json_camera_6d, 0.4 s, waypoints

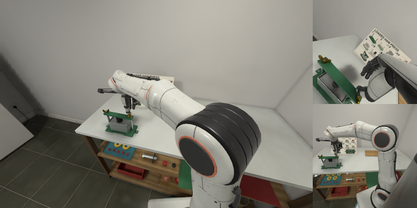R -172 37 731, -1 82 58, 4 -58 82, 38, tips 27 36 177, 34 95 178, 9 95 178, -14 57 94, -30 55 85. Base. Camera 625, 0 -81 -59
{"arm": {"position": [-0.172, 0.037, 0.731], "rotation": [-0.999, -0.029, 0.027, 0.039, -0.577, 0.816], "gripper": 0.038, "thumb": [0.027, 0.036, 0.177], "index": [0.034, 0.095, 0.178], "middle": [0.009, 0.095, 0.178], "ring": [-0.014, 0.057, 0.094], "little": [-0.030, 0.055, 0.085]}, "base": [0.000, 0.000, 0.000]}

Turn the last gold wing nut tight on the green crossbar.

{"arm": {"position": [-0.146, 0.053, 0.709], "rotation": [-0.998, -0.046, 0.047, 0.065, -0.584, 0.809], "gripper": 0.033, "thumb": [0.020, 0.041, 0.176], "index": [0.034, 0.095, 0.178], "middle": [0.009, 0.095, 0.178], "ring": [-0.014, 0.058, 0.093], "little": [-0.030, 0.055, 0.085]}, "base": [0.000, 0.000, 0.000]}
